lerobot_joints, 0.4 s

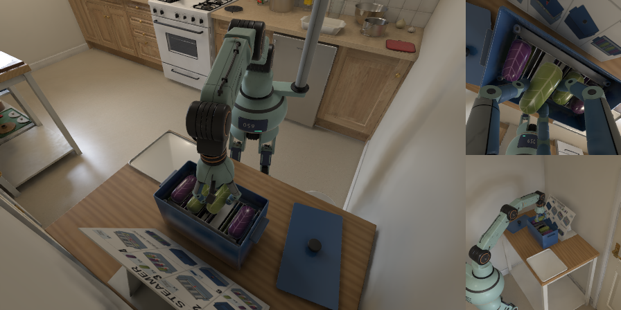R joints 5 48 47 2 79 109, 654 -52 205, 0 3 -100, -41 -91 -3, 46, tips 0 -33 146, 26 16 146, -26 16 146. Torso joints 303. Base. Camera 1013 41 750, -68 -10 -72, -15 99 0
{"j1.pos": 5.2, "j2.pos": 47.9, "j3.pos": 46.9, "j4.pos": 2.3, "j5.pos": 79.4, "j6.pos": 108.7, "grip.pos": 33, "thumb_x.pos": 0.0, "thumb_y.pos": -33.0, "thumb_z.pos": 146.4, "index_x.pos": 25.9, "index_y.pos": 15.9, "index_z.pos": 145.8, "middle_x.pos": -25.9, "middle_y.pos": 15.5, "middle_z.pos": 145.9, "t1.pos": 303.2, "forward.pos": 0.0, "left.pos": 0.0, "turn_left.pos": 0.0}

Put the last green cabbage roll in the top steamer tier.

{"j1.pos": 5.1, "j2.pos": 46.6, "j3.pos": 51.5, "j4.pos": 2.1, "j5.pos": 75.2, "j6.pos": 108.0, "grip.pos": 22, "thumb_x.pos": 0.0, "thumb_y.pos": -28.2, "thumb_z.pos": 145.1, "index_x.pos": 24.2, "index_y.pos": 13.1, "index_z.pos": 145.0, "middle_x.pos": -25.5, "middle_y.pos": 12.8, "middle_z.pos": 145.6, "t1.pos": 303.2, "forward.pos": -0.1, "left.pos": 0.0, "turn_left.pos": 0.0}
